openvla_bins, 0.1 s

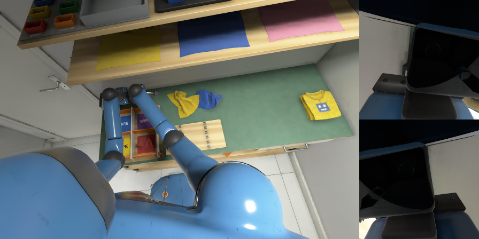R -224 -156 1027, -5 -8 100, -14 -99 -9, 6. L -309 -145 1032, 15 -11 98, 14 99 9, 6. Base. Camera 1044, -11 -38 -92

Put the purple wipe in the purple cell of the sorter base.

128 129 136 130 128 128 8 129 129 136 129 128 128 7 128 128 128
